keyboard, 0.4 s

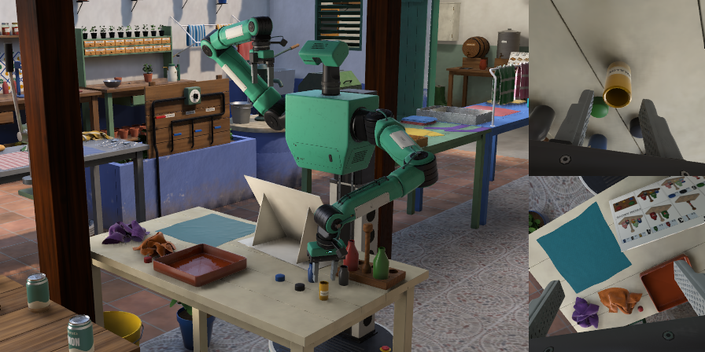R -8 266 2605, 3 100 3, 49 1 -87, 110. L 181 812 1991, -4 98 21, -97 1 -23, 46. Base. Camera 887, 0 24 97, 100 1 0

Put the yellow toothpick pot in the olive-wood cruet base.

L> a1 f22 w1 x3
